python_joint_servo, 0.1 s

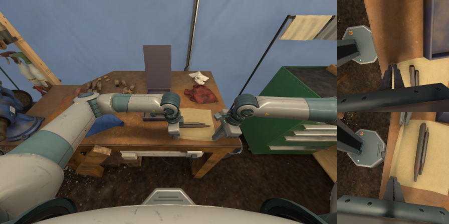R joints 82 60 -102 133 -104 71 -16, 429 -255 63, 0 14 -99, 100 0 0, 2. L joints 68 16 -85 118 -111 91 9, 437 -45 63, 0 -14 -99, 100 -1 0, 7. Torso joints 770. Base. Head 0 50. Camera 131 -2 639, 64 0 -77, 0 -100 0
right.servo_j([1.432, 1.056, -1.780, 2.315, -1.812, 1.245, -0.286])
right.gripper.move(0.002)
left.servo_j([1.189, 0.281, -1.479, 2.067, -1.930, 1.587, 0.164])
left.gripper.move(0.007)
torso.move(0.770)
base.move(0.000, 0.000, 0.000)
head.move(0.001, 0.873)

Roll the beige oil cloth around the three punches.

right.servo_j([1.431, 1.049, -1.779, 2.292, -1.799, 1.243, -0.303])
right.gripper.move(0.000)
left.servo_j([1.189, 0.283, -1.480, 2.052, -1.930, 1.583, 0.149])
left.gripper.move(0.005)
head.move(0.004, 0.873)
